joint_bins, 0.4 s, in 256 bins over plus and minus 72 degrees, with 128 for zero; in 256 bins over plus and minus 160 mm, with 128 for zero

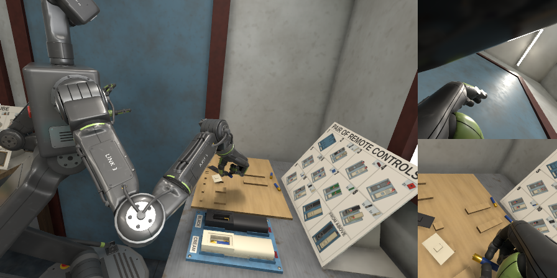R joints 10 52 2 120 49 -82 34, 445 -337 70, 2 18 -98, 99 -13 -1, 0, tips 18 35 106, 19 55 108, 6 44 67, -10 42 59, -22 41 53. L joints -45 16 -17 138 6 66 -5, 218 147 264, 84 -24 49, 44 -24 -86, 96, tips 15 12 123, 21 -106 124, 4 -106 125, -13 -107 122, -28 -104 102. Torso joints 362. Base. Camera -17 -821 435, 56 76 -33, 81 -57 8

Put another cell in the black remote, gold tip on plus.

94 135 174 106 188 122 34 0 128 128 128 128 128 128 128 128 128 128 128 128 128 128 128 128 128 128 128 128 128 128 255 128 128 128 128 128 128 128 128 128 128 128 128 128 128 128 128 128 128 128
